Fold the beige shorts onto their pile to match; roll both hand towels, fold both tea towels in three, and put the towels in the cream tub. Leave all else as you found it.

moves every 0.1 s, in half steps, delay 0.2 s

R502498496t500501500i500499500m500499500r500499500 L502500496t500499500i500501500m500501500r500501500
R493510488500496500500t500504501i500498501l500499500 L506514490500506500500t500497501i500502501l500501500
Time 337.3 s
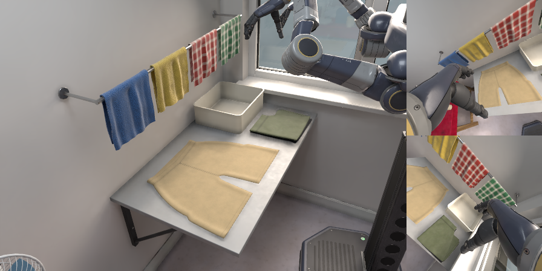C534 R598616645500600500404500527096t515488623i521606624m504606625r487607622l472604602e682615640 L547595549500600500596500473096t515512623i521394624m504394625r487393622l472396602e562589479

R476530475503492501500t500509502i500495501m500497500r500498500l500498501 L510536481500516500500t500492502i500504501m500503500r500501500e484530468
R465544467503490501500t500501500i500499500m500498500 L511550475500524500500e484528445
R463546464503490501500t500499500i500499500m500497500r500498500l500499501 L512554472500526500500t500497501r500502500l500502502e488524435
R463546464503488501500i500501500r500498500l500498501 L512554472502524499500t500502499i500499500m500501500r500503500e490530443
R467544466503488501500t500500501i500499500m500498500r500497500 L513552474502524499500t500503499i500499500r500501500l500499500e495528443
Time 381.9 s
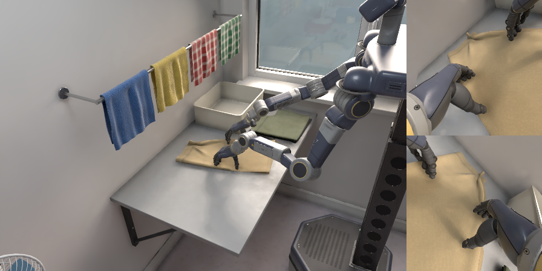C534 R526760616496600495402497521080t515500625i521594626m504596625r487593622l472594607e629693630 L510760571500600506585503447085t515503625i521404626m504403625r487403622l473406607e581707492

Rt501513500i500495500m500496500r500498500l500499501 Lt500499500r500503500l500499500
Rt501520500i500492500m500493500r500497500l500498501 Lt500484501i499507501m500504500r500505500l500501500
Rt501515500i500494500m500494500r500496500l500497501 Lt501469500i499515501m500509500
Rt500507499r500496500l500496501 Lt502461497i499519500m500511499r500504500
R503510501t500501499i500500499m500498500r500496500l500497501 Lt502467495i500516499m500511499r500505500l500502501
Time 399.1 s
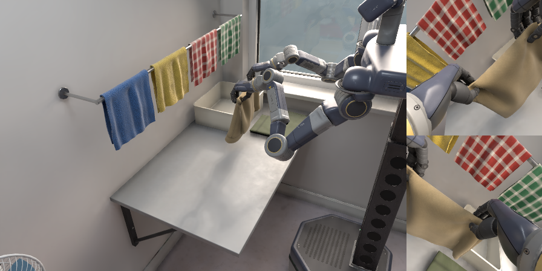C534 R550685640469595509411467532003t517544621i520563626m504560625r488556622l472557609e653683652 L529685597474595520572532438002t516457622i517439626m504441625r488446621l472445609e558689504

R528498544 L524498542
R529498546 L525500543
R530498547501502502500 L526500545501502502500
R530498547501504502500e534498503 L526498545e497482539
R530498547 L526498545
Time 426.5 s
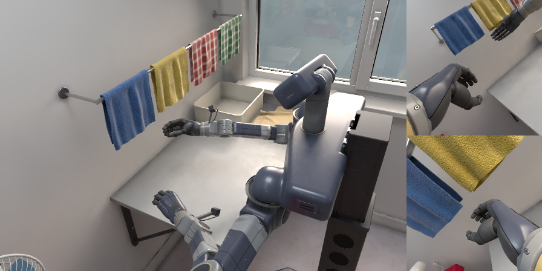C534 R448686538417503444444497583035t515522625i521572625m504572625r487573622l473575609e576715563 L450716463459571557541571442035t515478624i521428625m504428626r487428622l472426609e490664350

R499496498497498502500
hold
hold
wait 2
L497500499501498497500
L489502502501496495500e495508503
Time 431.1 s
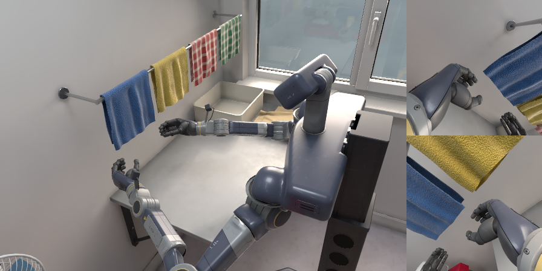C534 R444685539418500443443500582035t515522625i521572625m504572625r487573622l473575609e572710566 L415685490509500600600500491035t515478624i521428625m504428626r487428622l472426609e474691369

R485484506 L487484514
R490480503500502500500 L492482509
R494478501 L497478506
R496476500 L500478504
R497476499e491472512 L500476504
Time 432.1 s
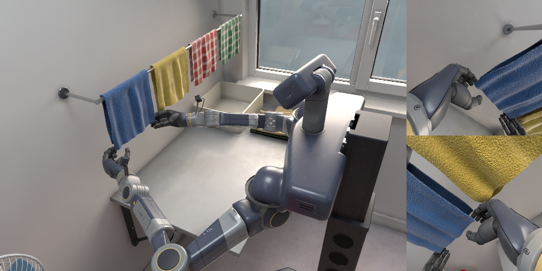C534 R435675541418500443443500582035t515522625i521572625m504572625r487573622l473575609e563700569 L408676496509500600600500491035t515478624i521428625m504428626r487428622l472426609e467681375

R502482499 L503482501
L503490501
hold
R503498501
hold
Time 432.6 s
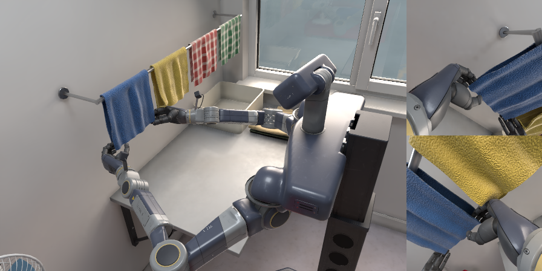C534 R435671541418500443443500582035t515522625i521572625m504572625r487573622l473575609e562697571 L409671496509500600600500491035t515478624i521428625m504428626r487428622l472426609e467677375

hold
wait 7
R503498498t500503499i500498499r500494500l500494500 Lt500497500i500501500m500501500r500503500l500503500
Rt501511498i500494499m500498500 L504496500t501487498i500506499m500504499
Rt500504499i500498500m500499500 Lt500496500i500502500m500502500r500502500l500502500
R502498499t501511497i500495499m500497499r500498500l500498500 Lt501486497i500508499m500505499
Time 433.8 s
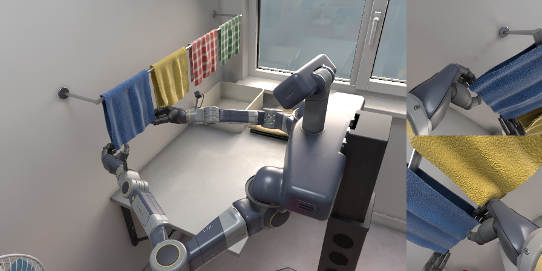C534 R435671541418500443443500582032t515524624i521570625m504572625r487570622l472572610e562697571 L409672496509500600600500491033t515476624i521429625m504429625r487429622l472427609e467677375

Rt500496501i500501500m500499500 Lt499503501i500501501m500502500r500502500l500502500
Rt500505500i500497500m500498500r500498500l500498500 Lt500499500i500501500
R503498498t499495502i500501501r500501500l500501500 L504498500t499507502i500498501r500502500l500502500
Rt500505499i500498500r500498500l500498500
Rt500496501i500501501m500498501r500502500l500501500 L503498501
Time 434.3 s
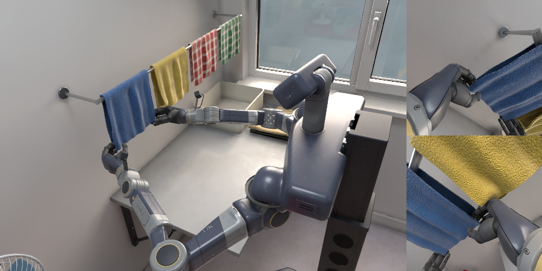C534 R435671541418500443443500582022t516531623i521566625m504569625r487566622l472568610e562697571 L409671496509500600600500491021t515469623i521434625m504433625r487432622l472430609e467677375

R502498499t500499501i500498501m500497501r500499500l500499500 Lt500499500i500503500m500503500r500503500l500503500
Rt500497501i500501500m500501500r500498500l500498500 Lt501493499i500504499m500501500
Rt500508498i500495498m500498499r500495500l500495500 L504498500t500496500i500504500m500502500r500503500l500503500
R503498498t500503500i500496500m500496500r500497500l500497500 Lt500495499i500503499r500503500l500503500
Rt500509498i500495499m500497499r500497500l500497500 L504498500t501485495i500509498m500505499
Rt502518493i500490497m500495498r500498500l500498500 Lt500498500i500502500m499500500
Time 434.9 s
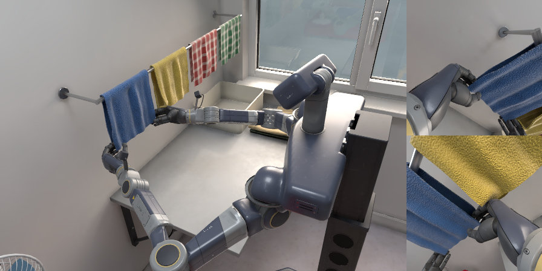C534 R435671541418500443443500582021t515530624i521565625m504568625r487564622l472566610e562697570 L409671497509500600600500491018t515468624i521436625m504435625r487435622l472433609e467677375

Rt500498501i500500501m500498500r500501500l500501500 Lt501490497i500505499m500502499
Rt500502500i500498500m500498500r500497500l500497500 Lt499509503i500496501m500501501
Rt501508497i499494498m500497499 Li500497501
Rt499494502i500502501m500500501r500501500l500501500
Rt499493502i500502501m500498501r500501500l501501500 Lt500501501i500501501m500502500r500503500l500503500
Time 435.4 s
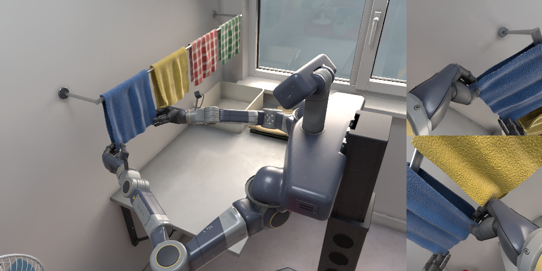C534 R435671541418500443443500582008t516538623i521559625m504562625r487561622l472563610e562697570 L409671497509500600600500491005t516460622i521442624m504438625r487438622l472435609e467678375

Rt500501500i500499500m500501501r500497500l501498500 Lt501494498i500503499r500506500l500506500
R502498496t502516495i500491497m500497499l500495500 Lt500498500i500501500m500501500r500503500l500503500
Rt500498501i501500500m500499500r500500499l500500499 Li500501500m500501500r500499500l501500500
Ri500503501r500502500 Lt500502501r500498500
Rt499492502l500503500 Ll500499500
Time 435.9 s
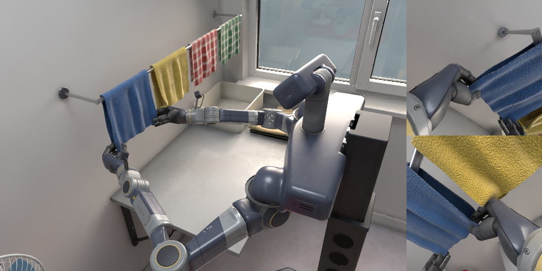C534 R435671540418500443443500582003t516541622i521557624m504560625r487558622l473560610e562697570 L409671497509500600600500491009t515464624i521441625m504440625r487442622l472440609e467678375

Rt500502500i500499500r500496500l500496500 Lt500497499i500502499r500506500l500506500
Rt502516495i500493498m500497499 Lt501489497i500506498m500503499
Rt500502500i500498500m500497500r500499500l500499500 Lt500495499i500503500m500501500
Rt500506498i500497499m500498499r500498500l500498500 Lt501490497i500505499m500503499r500502500
Rt501514494i499492497m500496498r500498500l500498500 Lt502483493i499509496m500505498r500502500l500501500
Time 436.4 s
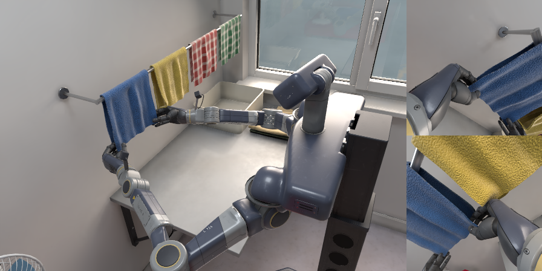C534 R435671540418500443443500582003t515540623i521557625m504559625r487556622l472558609e562697570 L409671497509500600600500491005t515462624i521443625m504441625r487444622l472443609e467678375

Rt502518493i499490496r500497500l500497500 Li499509496l500501500
Rt503525488i499486494m501494498 Lt503476489i499514495m500506498
Rt504529485i499483493m501493498 Lt504472485i499518493m500506497
Rt504529484m501493497r500499500 Lt504471484i499519492m501506497r500501500l500501500
Rt504529484i499482493m500493497l500499500 Lt504470484m501507497r500502500l500502500
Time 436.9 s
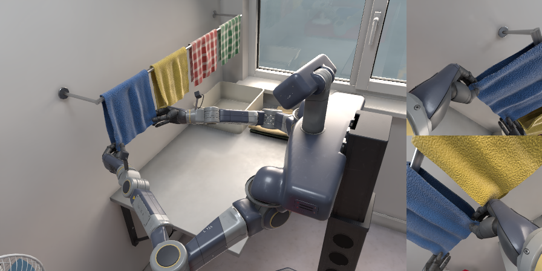C534 R435671540418500443443500582000t515543623i521557625m504556624r487554622l472555609e562697570 L409671497509500600600500491000t515458623i521444625m504446624r487447622l473445609e467678375

Ri500481492m500492496r500499500
Rt505530484r500499500l500499500 Li492514494
Rr500499500l500499500 Li491514494r500501500l500501500
L504498500
Lt505473485i494517492m500509496
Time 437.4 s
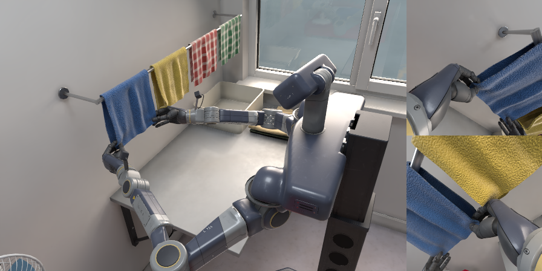C534 R435671540418500443443500582000t515543623i520557625m504555624r487552622l472554609e562697570 L409671497509500600600500491000t516454622i528448624m504445624r487449622l472447609e467678375

hold
Rt504530483
hold
hold
hold
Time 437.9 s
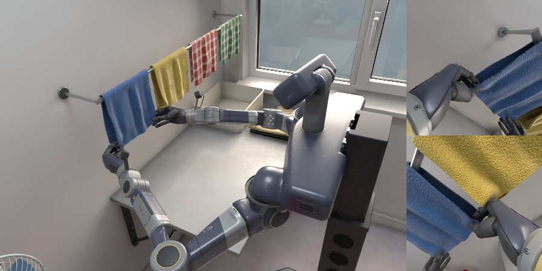C534 R435671540418500443443500582000t515544623i520557625m504555624r487552622l472554609e562697570 L409671497509500600600500491000t514453622i526447625m503445625r487450622l472448609e467678375

hold
hold
hold
hold
hold
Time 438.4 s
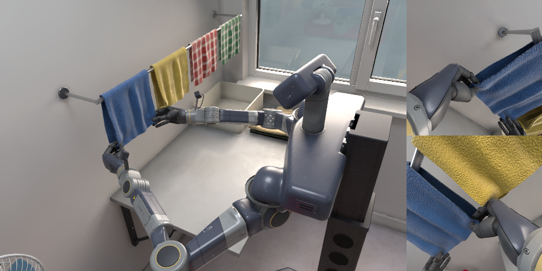C534 R435671540418500443443500582000t515544623i520557625m504555624r487552622l472554609e562697570 L409671497509500600600500491000t514453622i526447625m503445625r487450622l472448609e467678375

hold
hold
hold
hold
Le500518504
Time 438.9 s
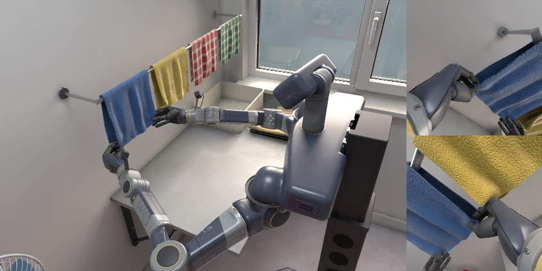C534 R435671540418500443443500582000t515544623i520557625m504555624r487552622l472554609e562697570 L409671497509500600600500491000t514453622i526447625m503445625r487450622l472448609e467678375

hold
L503500501e499524510
hold
Le503540512
Le507562519
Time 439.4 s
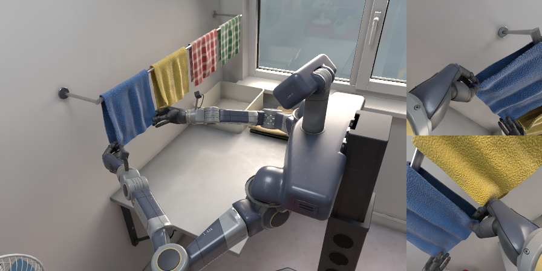C534 R435671540418500443443500582000t515544623i520557625m504555624r487552622l472554609e562697570 L409671497509499600600500491000t514453622i526447625m503445625r487450622l472448609e467682376

Le510568525
Le511568531
Le513570539
Le515566542
Re497510495 Le511542531
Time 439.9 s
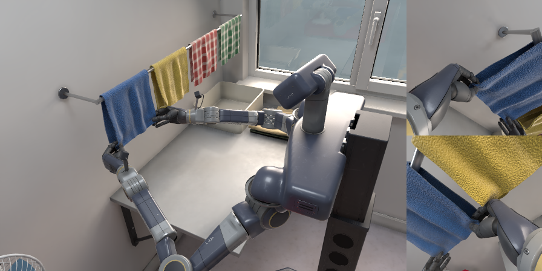C534 R435671540418500443443500582000t515544623i520557625m504555624r487552622l472554609e562697570 L409671497510500600600500490000t514453622i526447625m503445625r487450622l472448609e470697381

Re493532483
Re488546475
Re486548469
Re484548465
Re482546462
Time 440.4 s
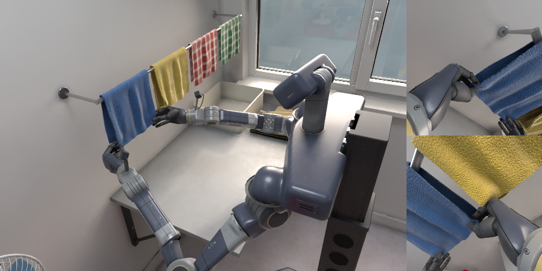C534 R435671540418500443443500582000t515544623i520557625m504555624r487552622l472554609e561703567 L409671497509500600600500491000t514453622i526447625m503445625r487450622l472448609e472707386

Re481546460
Re479542456
Re478540455
R505498497500498500500e484532461 L507496496
R519492489500494500500e500514484 L519490489500506500500
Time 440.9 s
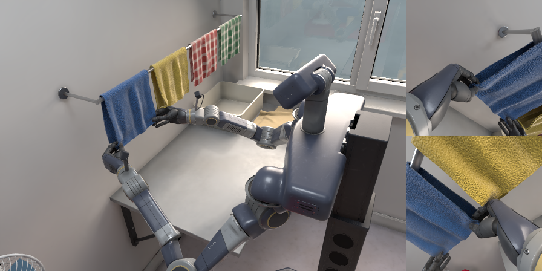C534 R435671540418500443443500582000t515544623i520557625m504555624r487552622l472554609e556716556 L409671497509500600600499491000t514453622i526447625m503445625r487450622l472448609e472707386

R530484485501490502500e515500505 L532484484500510500500
R536484482500488500500 L537482481501512502500
R536484482500486500500 L536484479501514502500
R534484483500486500500 L535484480500514500500
R533486481500488500500 L535484480500512500500
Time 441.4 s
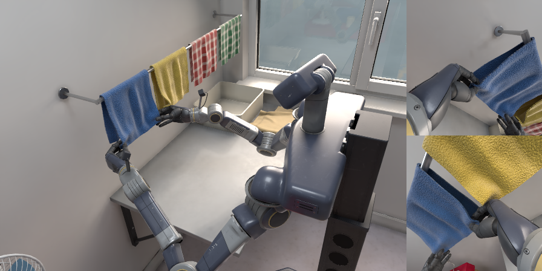C534 R441669537422500438438500578000t515544623i520557625m504555624r487552622l472554609e557720553 L415669494516499599599500484000t514453622i526447625m503445625r487450622l472448609e474707383

R535484480500488500500 L535484480500512500500
R536482482500488500500 L535482480500512500500
R535482480501488502500e516492516 L535480480499512503500
R536482479502488503500 L537482481500512504500
R539480480502488503500 L538480478502512503500e509502488
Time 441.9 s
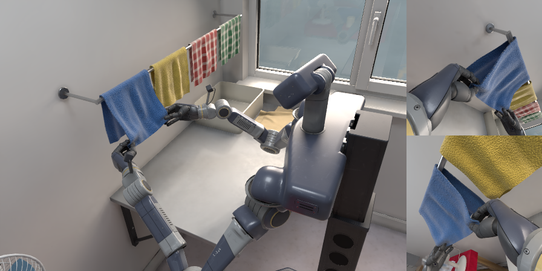C534 R450665532429500429429500571000t515544623i520557625m504555624r487552622l472554609e562719556 L424664488527499596596500473000t514453622i526447625m503445625r487450622l472448609e477708379

R538480478501488502500 L538480478501512502500
R538480478503488501500 L538480478501512502500
R536480479504488502500 L539480480502512503500
R535480480502490503500 L535482480502510503500
R535484480501490502500 L533484481501510502500
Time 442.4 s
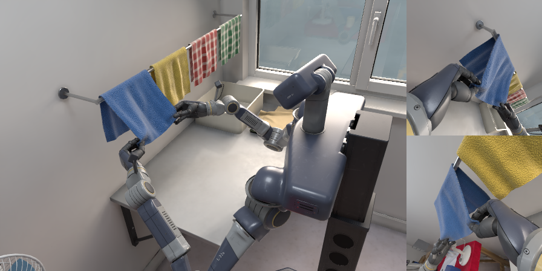C534 R460660526438500422422498562000t515544623i520557625m504555624r487552622l472554609e566718559 L435659482538499593593502462000t514453622i526447625m503445625r487450622l472448609e479709376

R534488483501488502500 L531488482501512502500
R530490485502488503500e512498505 L529490483500512504500
R526492485503488505500e512498505 L528492484501512506500
R524494486505488504500 L526496485501512506500
R524496486505488504500 L522496487503512505500
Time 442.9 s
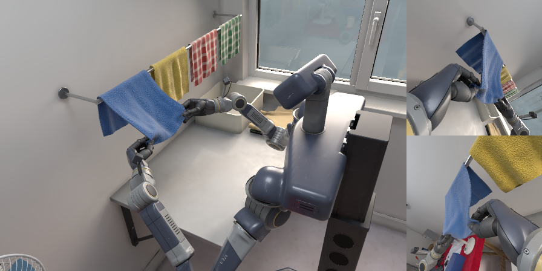C534 R469656520446500416416495554000t515544623i520557625m504555624r487552622l472554609e569718560 L444656477547500588588505453000t514453622i526447625m503445625r487450622l472448609e481711375

R522496487506488506500 L522496487504512507500
R522498487506488506500 L523496489502514508500e501502502
R522498490503486505500 L522496487502514508500
R522496490503486505500 L521496488502512508500
R520496491506488506500 L517496490502512508500
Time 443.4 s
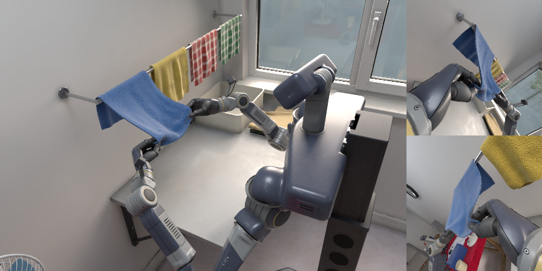C534 R476655517456502410411488544000t515544623i520557625m504555624r487552622l472554609e572718559 L450655473557501582582511443000t514453622i526447625m503445625r487450622l472448609e483713375

R518498492506488506500 L517498490501512506500
R516498491505488504500 L516498491501512506500
R516498491505488504500 L514498492502512508500
R513498495505490504500 L512498493503510505500
R508498498502494503500 L507498496502506503500
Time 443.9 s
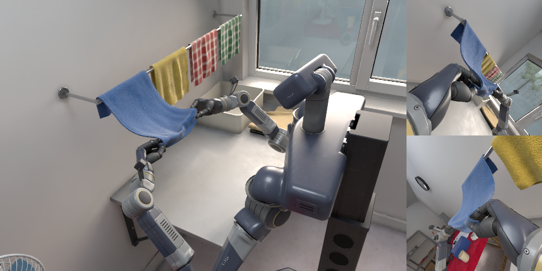C534 R481655514467504406407482532000t516544623i520557625m504555624r487552622l472554609e571719558 L455655470566504575574518435000t514453622i526447625m503445625r487450622l472448609e482714377

hold
hold
hold
hold
hold
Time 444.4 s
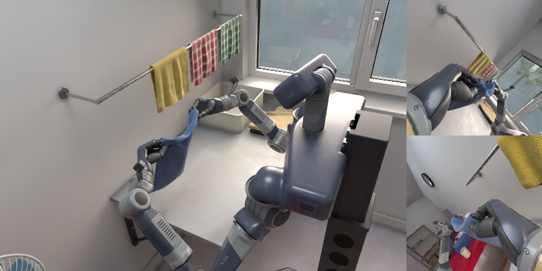C534 R483654513471505404406480527000t516544623i520557625m504555624r487552622l472554609e571720558 L456654469569505572570521431000t514453622i526447625m503445625r487450622l472448609e482714378

hold
hold
hold
hold
hold
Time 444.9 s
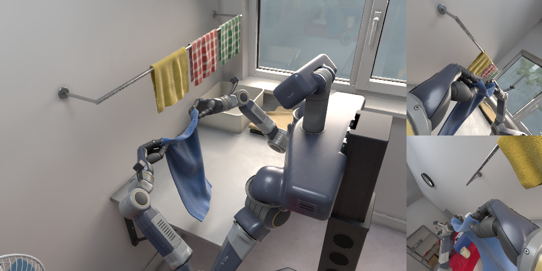C534 R482654513471505404406480527000t516544623i520557625m504555624r487552622l472554609e571720558 L456654469569505572570521431000t514453622i526447625m503445625r487450622l472448609e482714378

hold
hold
hold
hold
hold
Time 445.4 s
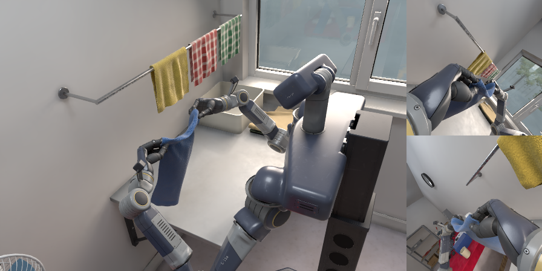C534 R482654513471505404406480527000t516544623i520557625m504555624r487552622l472554609e571720558 L456654469569505572570521431000t514453622i526447625m503445625r487450622l472448609e482714378

hold
hold
hold
hold
hold
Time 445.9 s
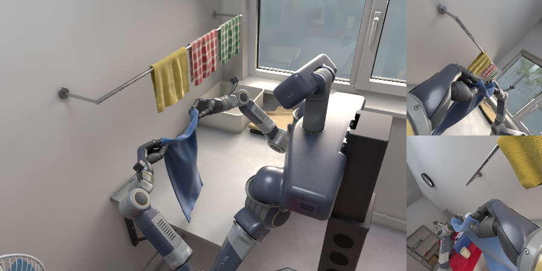C534 R482654513471505404406480527000t516544623i520557625m504555624r487552622l472554609e571720558 L456654469569505572570521431000t514453622i526447625m503445625r487450622l472448609e482714378

hold
hold
hold
hold
hold
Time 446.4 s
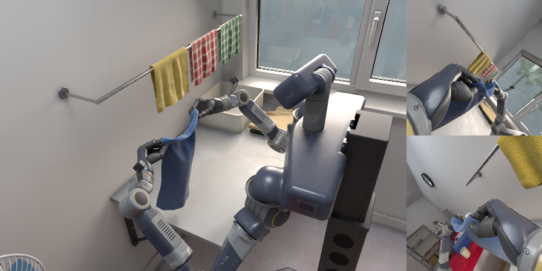C534 R482654513471505404406480527000t516544623i520557625m504555624r487552622l472554609e571720558 L456654469569505572570521431000t514453622i526447625m503445625r487450622l472448609e482714378

hold
hold
hold
hold
hold
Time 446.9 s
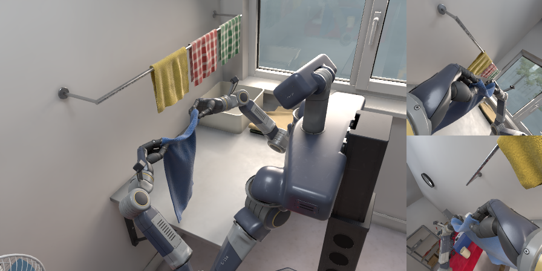C534 R482654513471505404406480527000t516544623i520557625m504555624r487552622l472554609e571720558 L456654469569505572570521431000t514453622i526447625m503445625r487450622l472448609e482714378

hold
hold
hold
hold
hold
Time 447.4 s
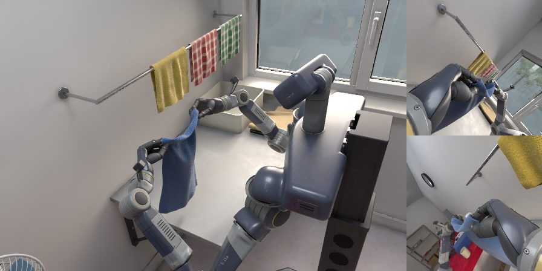C534 R482654513471505404406480527000t516544623i520557625m504555624r487552622l472554609e571720558 L456654469569505572570521431000t514453622i526447625m503445625r487450622l472448609e482714378

hold
hold
hold
hold
hold
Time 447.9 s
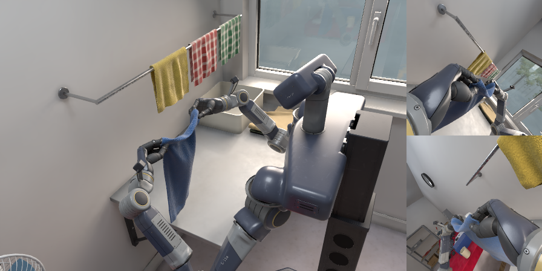C534 R482654513471505404406480527000t516544623i520557625m504555624r487552622l472554609e571720558 L456654469569505572570521431000t514453622i526447625m503445625r487450622l472448609e482714378

hold
hold
hold
hold
hold
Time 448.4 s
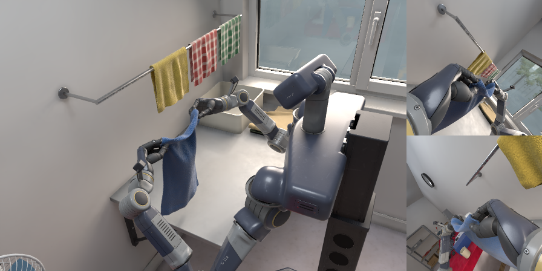C534 R482654513471505404406480527000t516544623i520557625m504555624r487552622l472554609e571720558 L456654469569505572570521431000t514453622i526447625m503445625r487450622l472448609e482714378

hold
hold
hold
hold
R507500505500508504500 L508500507504492502500
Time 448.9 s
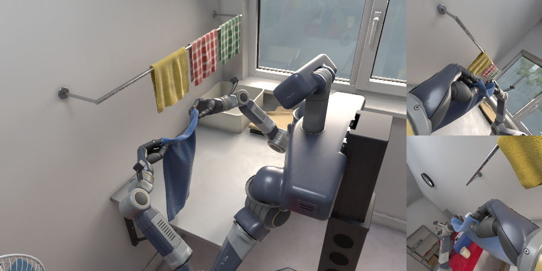C534 R482654513471505404406480527000t516544623i520557625m504555624r487552622l472554609e571720558 L456654469569505572570521431000t514453622i526447625m503445625r487450622l472448609e482714378

R513500511501514509500 L514500513507484505500
R517498513500516512500 L518498515509482504500
R514498513500518512500e522520482 L516498516509484504500
R512500514500518512500m501493497e522520482 L514500517510484506500
R512500514500516512500 L514500517510482506500
